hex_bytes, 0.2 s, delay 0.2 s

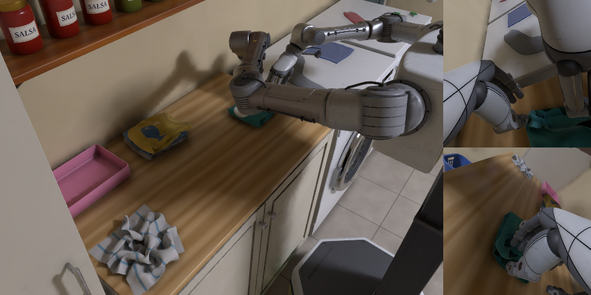R 222 834 1277, -14 99 2, -67 -8 -74, 29, tips 15 28 134, 25 73 135, 7 73 135, -11 74 132. L 134 835 1344, 3 99 -10, -42 -7 -90, 29, tips 15 -28 134, 25 -73 135, 6 -74 135, -11 -74 131. Base. Camera 915, 0 67 75, 100 0 0

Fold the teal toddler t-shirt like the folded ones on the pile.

7D87D778985F83F977AF47FC7E87FF80080F80080080F80080081080080F83478A8018376FCAF680080F8008007F18008007F18008007F0800800800800
